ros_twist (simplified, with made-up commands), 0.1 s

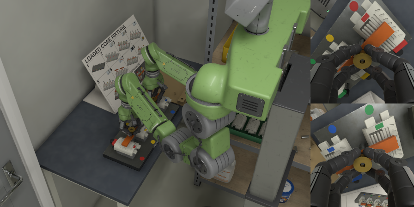R 456 -181 110, -1 0 -100, 40 92 0, 2, tips 19 -9 147, 18 9 148, -18 12 147, -18 -9 148. L 457 19 110, 0 0 -100, 75 66 0, 3, tips 19 10 147, 18 -9 147, -18 -10 147, -18 9 148. Base. Camera -150 957 1355, 33 -63 -70, -89 -45 -2

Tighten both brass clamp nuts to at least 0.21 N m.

right_twist: {linear: {x: 0.007, y: 0.004, z: -0.002}, angular: {x: 0.00, y: 0.00, z: -0.38}}
right_gripper: {position: 0.000}
right_thumb: {thumb_x: 0.000, thumb_y: 0.080, thumb_z: -0.054}
right_index: {index_x: 0.000, index_y: -0.114, index_z: -0.090}
right_middle: {middle_x: 0.000, middle_y: -0.114, middle_z: -0.083}
right_ring: {ring_x: 0.000, ring_y: 0.117, ring_z: -0.091}
left_twist: {linear: {x: 0.003, y: 0.001, z: -0.003}, angular: {x: 0.00, y: 0.01, z: -0.38}}
left_gripper: {position: 0.000}
left_thumb: {thumb_x: 0.001, thumb_y: -0.079, thumb_z: -0.062}
left_index: {index_x: 0.000, index_y: 0.114, index_z: -0.100}
left_middle: {middle_x: 0.000, middle_y: 0.106, middle_z: -0.104}
left_ring: {ring_x: 0.000, ring_y: -0.115, ring_z: -0.103}
cmd_vel: {linear: {x: 0.000, y: 0.000}, angular: {z: 0.00}}
